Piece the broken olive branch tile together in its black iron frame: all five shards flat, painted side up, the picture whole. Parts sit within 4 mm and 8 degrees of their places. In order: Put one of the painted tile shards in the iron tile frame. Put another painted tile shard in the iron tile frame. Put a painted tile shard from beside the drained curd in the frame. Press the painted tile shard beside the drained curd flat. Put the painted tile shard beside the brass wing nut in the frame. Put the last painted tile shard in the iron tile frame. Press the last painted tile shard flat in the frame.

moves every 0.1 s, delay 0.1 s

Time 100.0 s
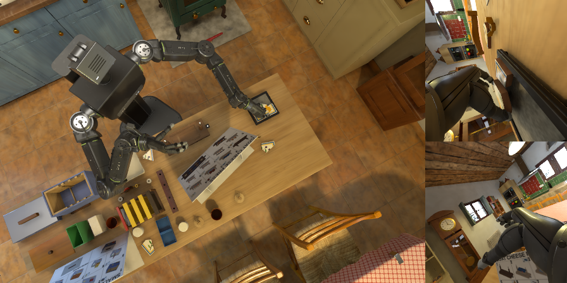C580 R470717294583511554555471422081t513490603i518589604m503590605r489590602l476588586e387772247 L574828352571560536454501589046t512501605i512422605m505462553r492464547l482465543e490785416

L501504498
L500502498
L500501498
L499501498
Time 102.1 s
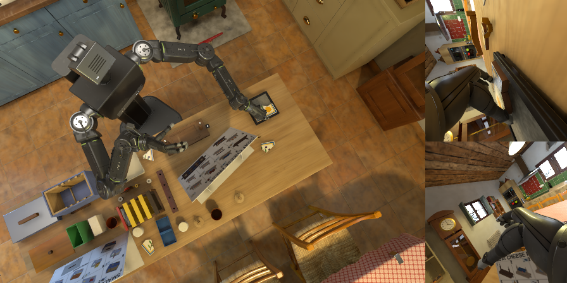C580 R470717294583511554555471422079t513490603i516589604m503573604r489579603l477584588e387772247 L575830351571560536454501589053t512506605i512415605m505464559r492465551l482467547e490786414

Ri497500500m502464460r502455458l506447476
Rm502485469r502477462l504465460 Lr500500502
Rr501495479 Ll500500501
Rr500499494l500500485 Lr500501502l501501502
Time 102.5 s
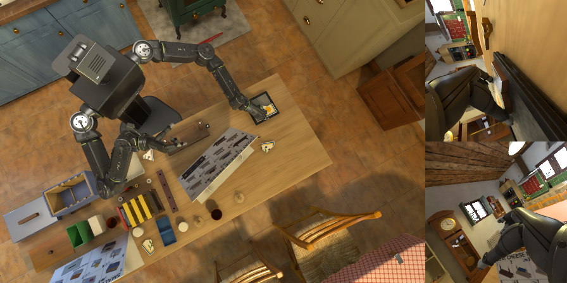C580 R470717294583511554555471422061t513490603i513589604m505537565r492534562l482532559e387772247 L575830351571560536454501589054t512507604i512415605m505464562r492466553l482466548e490786414

Rr500500495l501500496 Lr500501502
R496496495t500503501i500497501l500500498 L498492500
R492490485499500501500t500510503i500490503m500500498r500500497l501500498 L498480500
R486490470498500503500t500504501i500496501m500500499r500500499l500501499 L494464502500501500500
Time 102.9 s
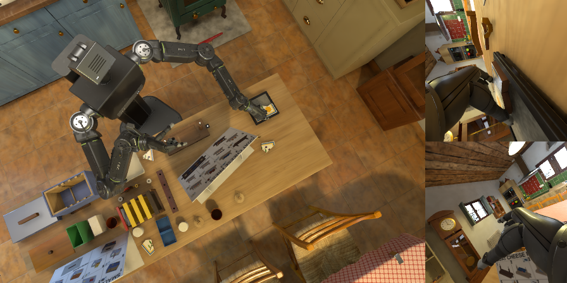C580 R469716293583512554555471422056t513493604i513585605m505537562r492533556l482532550e386771246 L575828351571560536454501589054t512507604i512415605m505464562r492466555l482467550e490785415

R480496455498501504500t500498499i500503499 L488452506500502501500
R475504443497501505500m500500501 L480445511500502501500e501474528
R473511438497501506500t500496499 L470445517500503501500e497472537
R473517436496501507500 L460451522500504502500
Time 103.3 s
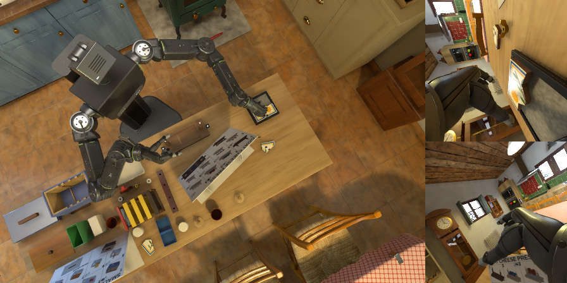C580 R463717276583518553556472422059t513491604i513587605m505537562r492533556l482533550e371771242 L570812353572560534456501590054t512507604i512415605m505464562r492466555l482467550e490778424

R474521437495501508500 L452462527499505502500
R474523438495501509500 L447475530499505503500
R475525439494501510500 L445486531500505503500
R475527439493502512500 L448494530500505503500
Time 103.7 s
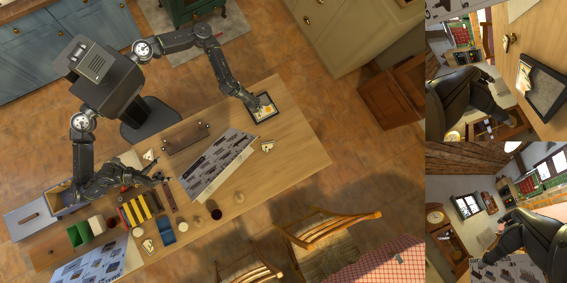C580 R455724255581529551558473423059t513491604i513588604m505537562r492533556l482533550e352771241 L554802362573562529462501592054t512507604i512415605m505464562r492466555l482467550e485771440

R476529439492502513500 L453499526500505503500
R476531441492502514500 L465500520
R476532442491502515500 L479500512500502502500
R477534443490502517500
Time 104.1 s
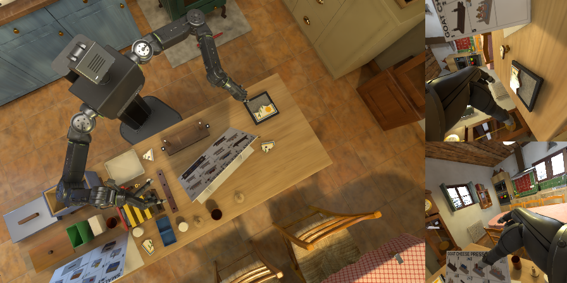C580 R448733238577543547560475424059t513491604i513588604m505537562r492533556l482533550e341770242 L542802369573563526466500594054t512507604i512415605m505464562r492466555l482467550e478768450

R478535444490503518500
R478537445489503519500
R478538446488503520500
R479539448488503521500
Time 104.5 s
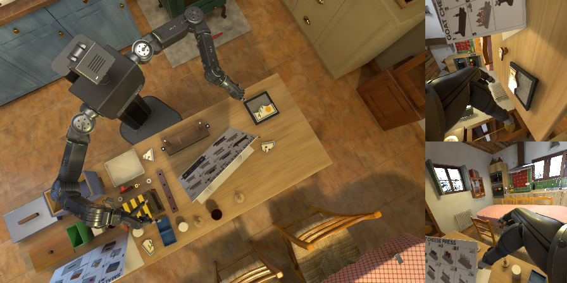C580 R441746218568562539563478425059t513491604i513588604m505537562r492533556l482533550e340769242 L540802369572564526466500594054t512507604i512415605m505464562r492466555l482467550e478767451

R480540450487503522500e510496497
R482542452487503523500e511495497
R482543454487503523500e512496497
R483544456487503523500e515499497
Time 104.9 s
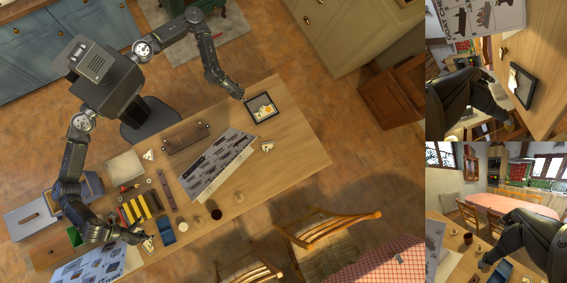C580 R433762199549583526566484426059t513491604i513588604m505537562r492533556l482533550e342768242 L540802369572564526466500594054t512507604i512415605m505464562r492466555l482467550e478767451

R484545458486503523500
R486547459486503523500
R486549461486504523500
R487552463486504523500
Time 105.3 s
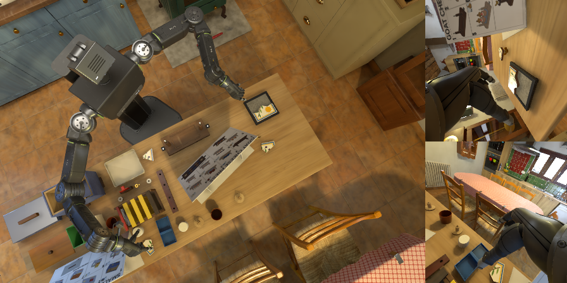C580 R427778185527596512567490426059t513491604i513588604m505537562r492533556l482533550e347768241 L540802369572564526466500594054t512507604i512415605m505464562r492466555l482467550e478767451

R488555465486504522500
R489559468487503522500
R491562471487503521500
R493564476488502519500
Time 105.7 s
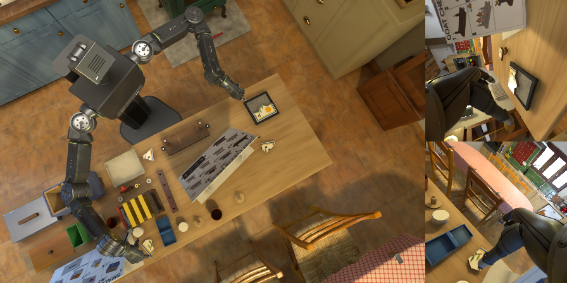C580 R423797173503600498566497425059t513491604i513588604m505537562r492533556l482533550e353772241 L540802369572564526466500594054t512507604i512415605m505464562r492466555l482467550e478767451

R495563481489502517500
R496558487491502513500
R498551493493501510500
R499537498495501507500
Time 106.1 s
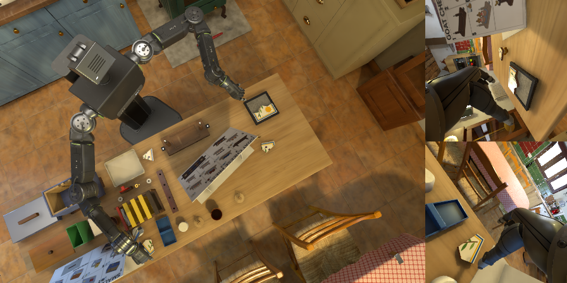C580 R420815167487599489565500424059t513491604i513588604m505537562r492533556l482533550e358778242 L540802369572564526466500594054t512507604i512415605m505464562r492466555l482467550e478767451

R500521500
hold
hold
hold
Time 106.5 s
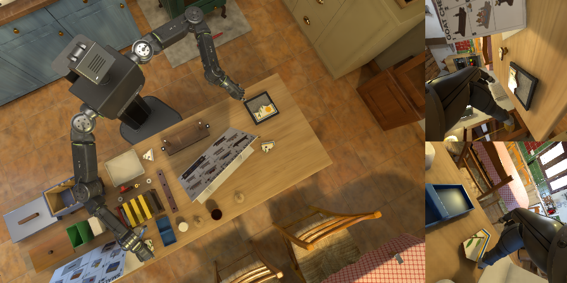C580 R420823166482597486564500423059t513491604i513588604m505537562r492533556l482533550e359780242 L540802369572564526466500594054t512507604i512415605m505464562r492466555l482467550e478767451

hold
hold
R500499501
R501498502 L500500501
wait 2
L500500501
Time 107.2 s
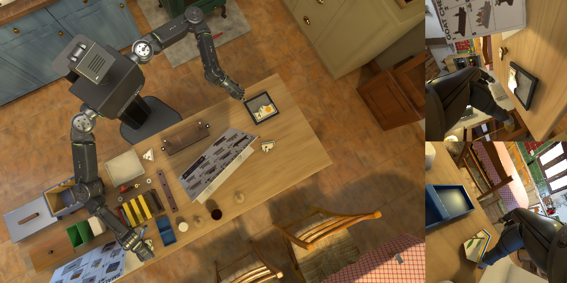C580 R421823167483597486564500423059t513491604i513588604m505537562r492533556l482533550e359780242 L541802369572564526466500594054t512507604i512415605m505464562r492466555l482467550e478767451

hold
hold
R495512503
R491524505
R491528504
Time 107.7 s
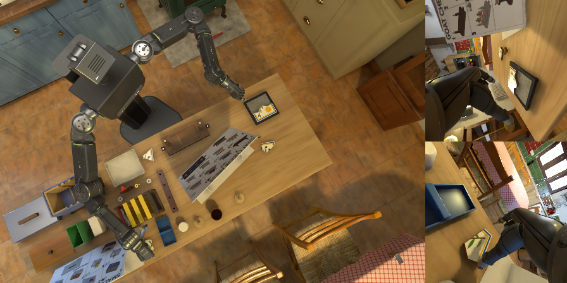C580 R419827167482597486564500423059t513491604i513588604m505537562r492533556l482533550e358781243 L541802369572564526466500594054t512507604i512415605m505464562r492466555l482467550e478767451

R494524503 L499499501
R497516501
R499510501
hold
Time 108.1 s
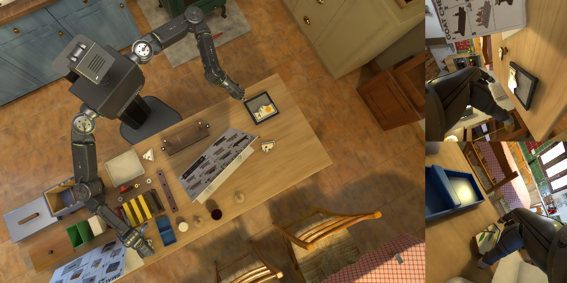C580 R419833168483597486564500423059t513491604i513588604m505537562r492533556l482533550e357783243 L541802369572564526466500594054t512507604i512415605m505464562r492466555l482467550e478767451

hold
hold
hold
Rt500504501i500494501
Rt500510501i500489501
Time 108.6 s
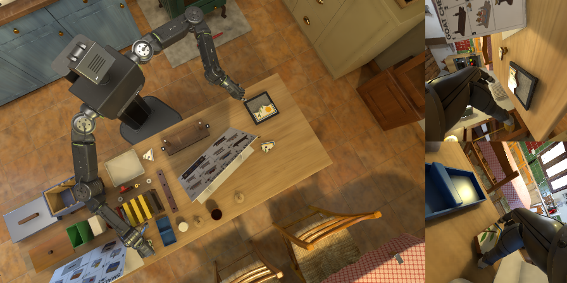C580 R419833168483597486564500423058t513491604i513586605m505537562r492533556l482533550e357783244 L541802369572564526466500594054t512507604i512415605m505464562r492466555l482467550e478767451

Rt500513501i500488501
Rt500512500i500495500
Rt500506501i500497501m500500499r500501499
Rt500512502i500487503m500500497r500500498l500500498
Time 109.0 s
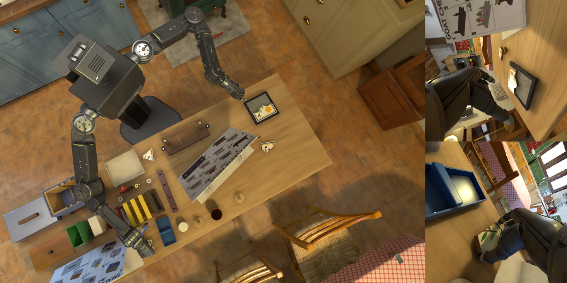C580 R419833168483597486564500423048t513499605i513582606m505537562r492534555l482533550e357783244 L541802369572564526466500594054t512507604i512415605m505464562r492466555l482467550e478767451

Rt500518502i500477502r500500497
Rt500519501m500500497
R499495502t500520501m500500497r500500498l501500498e499495498
R499487502500498500500t500522501i501481501r500500498
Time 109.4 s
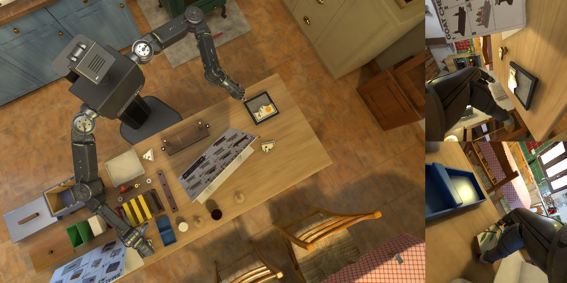C580 R419832168483597486564500423047t513498605i512578607m505537558r492533552l482533547e357783243 L541802369572564526466500594054t512507604i512415605m505464562r492466555l482467550e478767451

R500476503500495500500m500500497r500500498l501500498
R500466505500489500500r500500498l500500498
R502459509500484500500
R502457514500480500500m500500498r500500498l500500498
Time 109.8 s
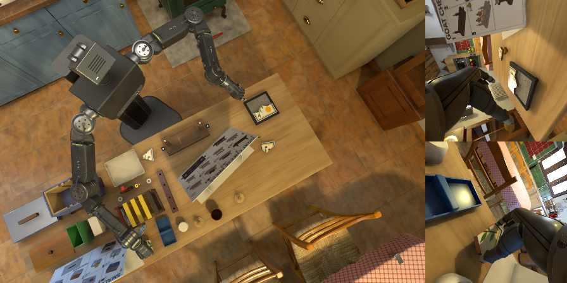C580 R419824169484597484572500430047t513498605i512579607m505537556r492533550l482533545e354779242 L541802369572564526466500594054t512507604i512415605m505464562r492466555l482467550e478767451

R504458517500477500500
R504461519500476500500
R505465521500475499500m500501498r500501499l500501499
R505467522501475499500
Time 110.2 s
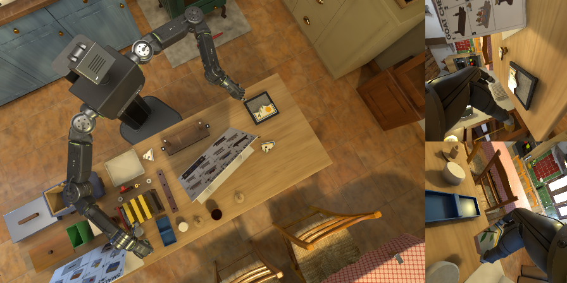C580 R421811174489597480587500451047t513498605i512579607m505537554r492533549l482534544e349775242 L541802369572564526466500594054t512507604i512415605m505464562r492466555l482467550e478768451

R506470523501475500500
R506472524501475500500
R507475525500476500500i502480501r500501499l500501499
R507476525500476500500
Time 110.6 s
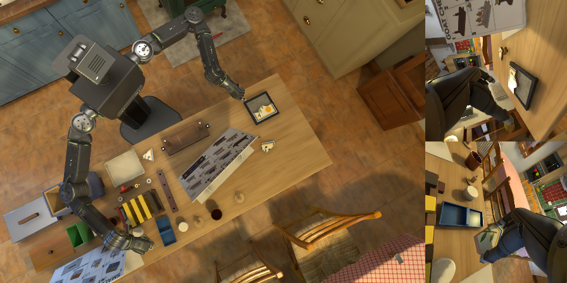C580 R423802182495597478597500477048t513498605i513579607m505538552r492534548l482535543e347773242 L541802369572564526466500594054t512507604i512415605m505464562r492466555l482467550e478768451

R506477525500475500500
R506478526501475500500
R507480527501475500500r499501499
R508481528501475500500e505493499
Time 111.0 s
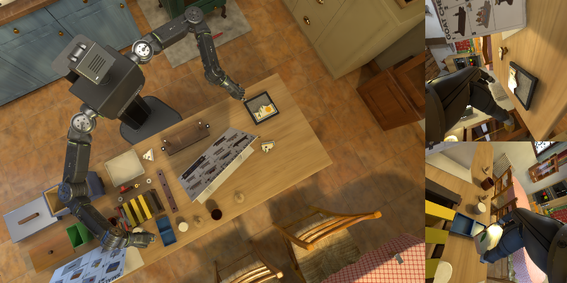C580 R426795190501597477600500505048t512498605i514579607m505538552r492535547l482535543e347771241 L541802369572564526466500594054t512507604i512415605m505464562r492466555l482467550e478768451

R508482529500475500500e506492498
R508483529500475500500e506490498
R508484530501475500500e507489498
R509486531501476500500e507489498
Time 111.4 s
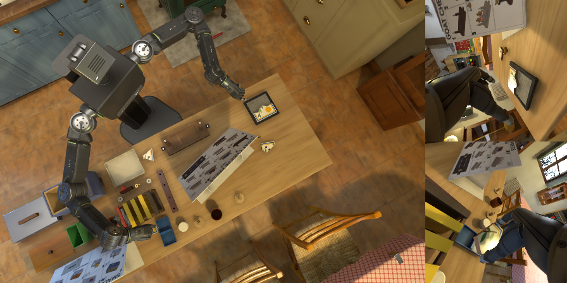C580 R429789199507597478595501532048t512498605i514579607m505538552r491536547l482535543e348768241 L541802369572564526466500594054t512507604i512415605m505464562r492466555l482467550e478767451

R509487533501476500500e507489498
R510487534501476500500e508487498
R510488536501475500500e507483498
R511489538500475500500t502521500i500480500e506480498
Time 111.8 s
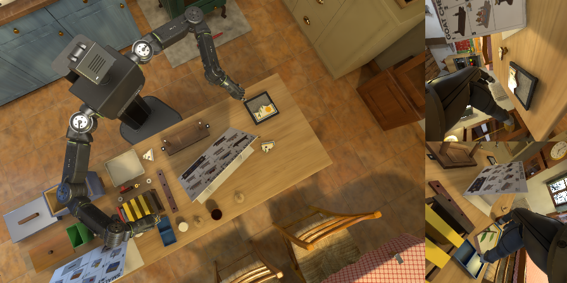C580 R432785210512597481582501557048t512498605i514579607m505538552r491536547l482535543e350764240 L541802369572564526466500594054t512507604i512415605m505464562r492466555l482467550e478767451

R512491540500475500500e507480499 Le501500499
R513493543500475500500e509481500
R514495547501475500500e511483500
R516497551501475500500e513486500
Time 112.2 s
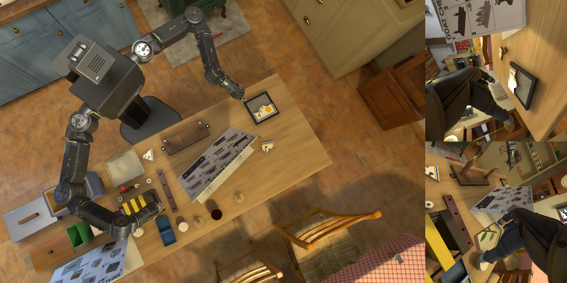C580 R437783224517597485563501578047t513499605i513579606m505538552r491536547l482535543e352758240 L541802369572564526466500594054t512507604i512415605m505464562r492466555l482467550e478767451

R517498556501476500500e515487500
R519499561501477500500e518485500
R520499565501479500500e520481501
R520499567501481500500e522480502
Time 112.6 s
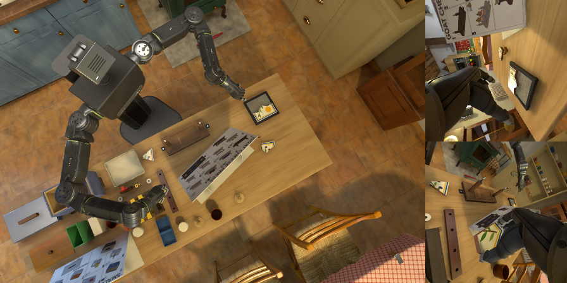C580 R443783243520597490541501591047t514499605i513579606m505538552r491536547l482535543e356753240 L541802370572564526466500594054t512507604i512415605m505464562r492466555l482467550e478767451

R520499566500484500500e524484503
R520499564500487500500e526489503
R517503557500489500500e527494503
R514508546501491500500
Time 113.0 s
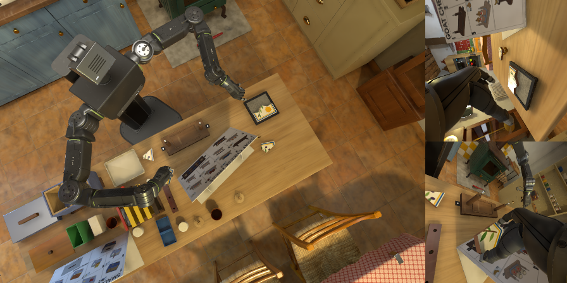C580 R450783263522597493525501597047t514499605i513579606m505538552r491536547l482535543e364748241 L541802370572564526466500594054t512507604i512415605m505464562r492466555l482467550e478767451

R509511532501494500500
R504508518
R501503508
Rt499521501
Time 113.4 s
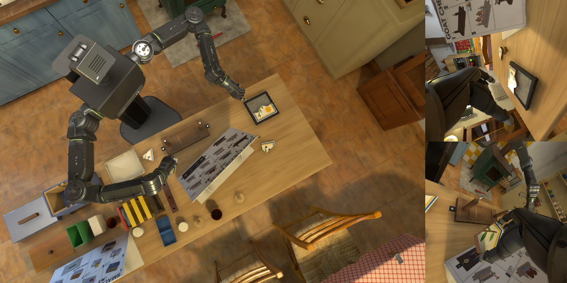C580 R452786271522598495520501598047t514499605i513579606m505538552r491536547l482535543e368749241 L541802370572564526466500594054t512507604i512415605m505464562r492466555l482467550e478767451

hold
hold
hold
hold
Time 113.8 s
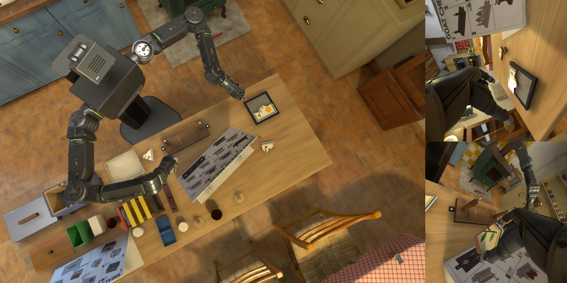C580 R452786272522597495520500598048t512499605i513579606m505538552r491536547l482535543e368749241 L541802370572564526466500594054t512507604i512415605m505464562r492466555l482467550e478767451

R498500500
hold
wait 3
B501504499
B503510498
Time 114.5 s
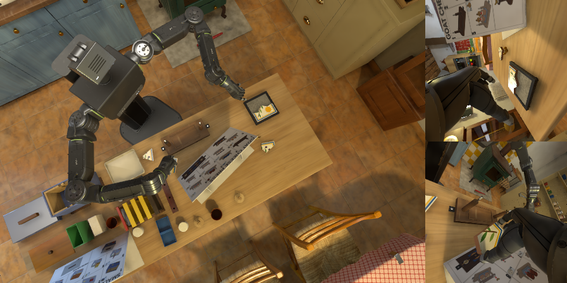C580 R452786271522597495520500598048t512499605i513579606m505538552r491536547l482535543e368749242 L541802370572564526466500594054t512507604i512415605m505464562r492466555l482467550e478767451

B505517497
Rt502521501 B507524496
B509531494
B510537492
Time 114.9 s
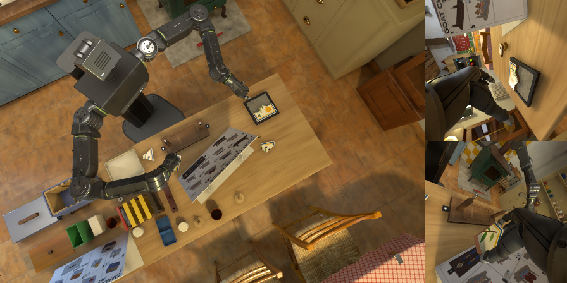C580 R459786277522597495522500598048t513499605i513579606m505538552r491536547l482535543e374749248 L549802374573564525467500595054t512507604i512415605m505464562r492466555l482467550e487768456

B512543491
B514549491
B516554490
B517558489
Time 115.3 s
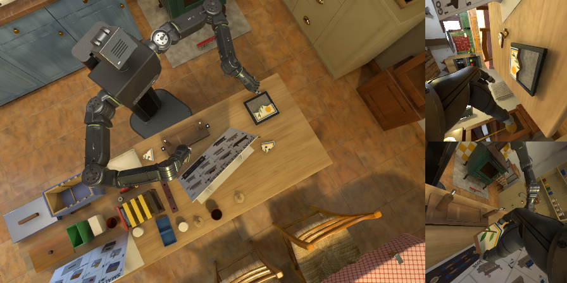C580 R473786287522597494524500597048t514499605i513579606m505538552r491536547l482535543e387749261 L565802382573564523470500595054t512507604i512415605m505464562r492466555l482467550e506767466

B518562488
Rt500521501 B519565487
B520567486
B520569486
